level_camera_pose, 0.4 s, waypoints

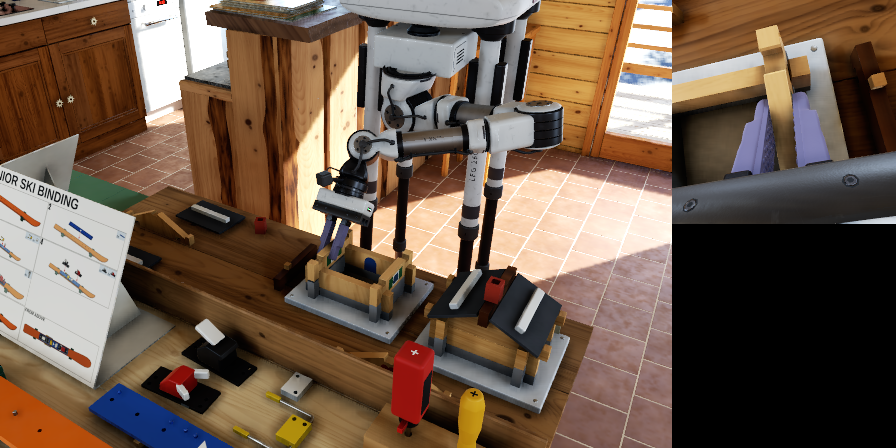R -17 675 1006, -32 79 -52, -85 0 52, 15. Base. Camera 750, 0 52 86, 100 0 0
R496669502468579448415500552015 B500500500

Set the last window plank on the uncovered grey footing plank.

R496670502467579448415500553000
